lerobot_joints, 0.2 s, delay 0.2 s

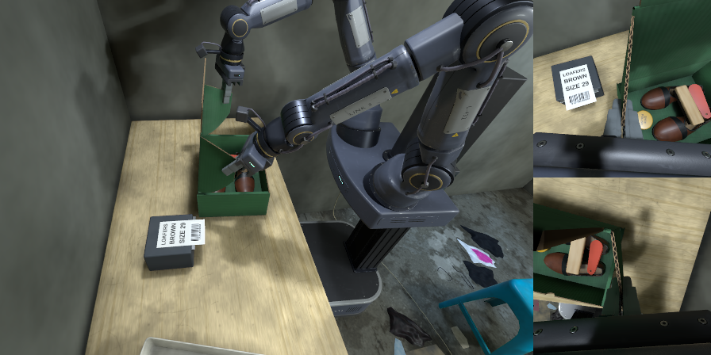R joints -19 35 -10 80 -16 63 -4, 555 -153 1068, 11 1 -99, 35 -94 3, 2. L joints -28 24 -26 112 12 9 -32, 549 153 1050, 61 -20 -76, -34 -94 -3, 2. Torso joints 567. Base. Camera 565 637 1515, -16 -69 -71, -99 12 11
{"right_j1.pos": -18.9, "right_j2.pos": 35.4, "right_j3.pos": -10.1, "right_j4.pos": 79.5, "right_j5.pos": -16.4, "right_j6.pos": 63.3, "right_j7.pos": -3.9, "right_grip.pos": 2, "left_j1.pos": -28.0, "left_j2.pos": 24.4, "left_j3.pos": -26.5, "left_j4.pos": 111.8, "left_j5.pos": 11.8, "left_j6.pos": 8.7, "left_j7.pos": -31.5, "left_grip.pos": 2, "t1.pos": 567.4, "forward.pos": 0.0, "left.pos": 0.0, "turn_left.pos": 0.0}

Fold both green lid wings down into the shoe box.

{"right_j1.pos": -24.6, "right_j2.pos": 34.3, "right_j3.pos": -14.3, "right_j4.pos": 84.8, "right_j5.pos": -15.7, "right_j6.pos": 57.9, "right_j7.pos": 15.5, "right_grip.pos": 0, "left_j1.pos": -54.4, "left_j2.pos": 34.1, "left_j3.pos": -49.4, "left_j4.pos": 116.8, "left_j5.pos": 20.4, "left_j6.pos": -0.5, "left_j7.pos": -12.9, "left_grip.pos": 0, "t1.pos": 567.4, "forward.pos": 0.0, "left.pos": 0.0, "turn_left.pos": 0.0}
